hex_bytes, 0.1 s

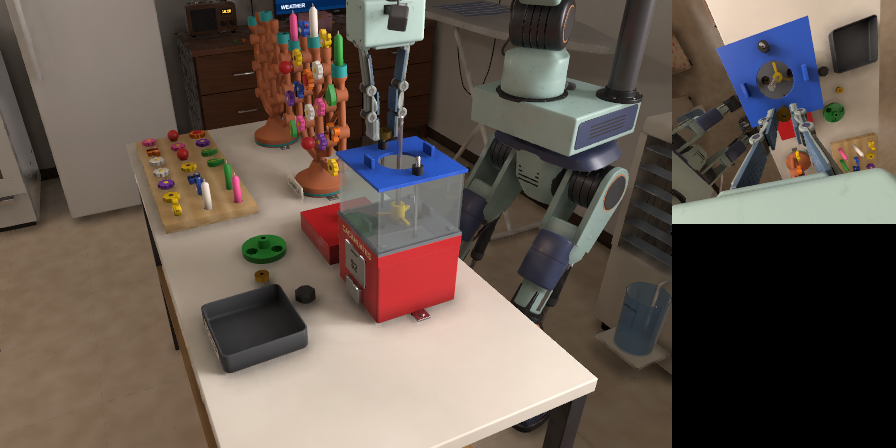R 64 301 813, 0 100 -1, -92 0 -38, 23. Base. Camera 578, -1 51 86, 100 3 0

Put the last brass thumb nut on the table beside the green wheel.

80080080080780056CE9F800800800
